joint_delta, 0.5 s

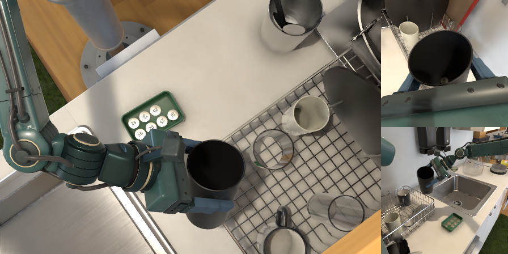R joints -21 28 86 -59 24 123, 415 398 1160, -2 83 -56, 84 32 44, 84. Camera 417 360 1826, -11 -2 -99, -16 99 0

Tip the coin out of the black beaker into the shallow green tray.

R533461601535485200490
